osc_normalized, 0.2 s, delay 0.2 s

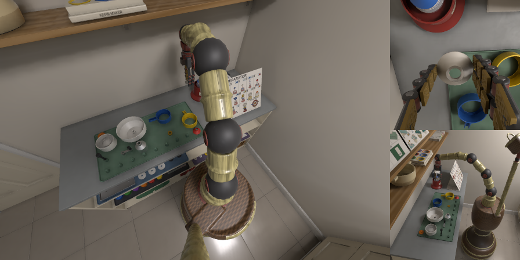R 641 -334 232, 0 1 -100, -97 24 0, 56. Base. Camera 30 142 821, 40 -35 -85, -66 -75 0

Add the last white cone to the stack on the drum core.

[0.039, -0.279, 0.009, 0.000, 0.000, 0.000, 0.23, 0.000, 0.000, 0.000]
